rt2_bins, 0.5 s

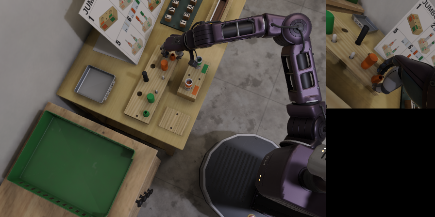R 577 -250 43, 0 0 -100, 100 9 0, 30, tips 12 18 105, 20 61 105, 6 60 105, -8 34 55, -18 33 50. Base. Camera 412 137 920, 13 -21 -97, -91 -41 -3

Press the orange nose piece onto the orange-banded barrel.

0 128 127 127 128 128 128 219 128 133 128 128 121 128 128 122 128 128 128 128 128 128 128 128 128 128
